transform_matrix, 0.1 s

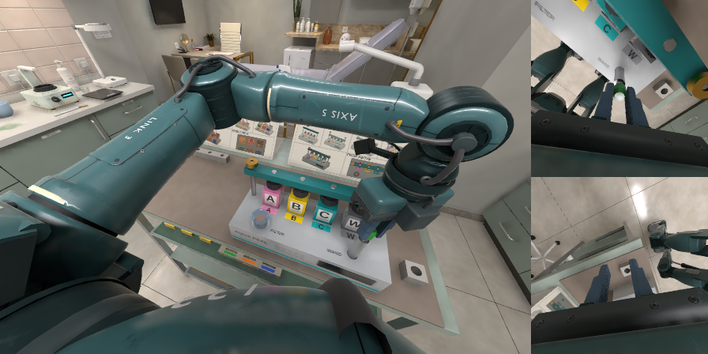R 350 -353 225, 0 0 -100, -98 18 0, 31. L 333 -90 178, 0 0 -100, 50 -87 0, 19. Base. Camera 107 30 471, 68 26 -68, 36 -93 0
right matrix: -0.180 -0.984 0.002 0.350 -0.984 0.180 -0.001 -0.353 0.000 -0.002 -1.000 0.225; gripper: 0.031
left matrix: 0.869 0.495 -0.001 0.333 0.495 -0.869 0.002 -0.090 0.000 -0.002 -1.000 0.178; gripper: 0.019
base: 0.000 0.000 0.000

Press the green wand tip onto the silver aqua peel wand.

left matrix: 0.868 0.496 -0.001 0.334 0.496 -0.868 0.002 -0.090 0.000 -0.003 -1.000 0.176; gripper: 0.010
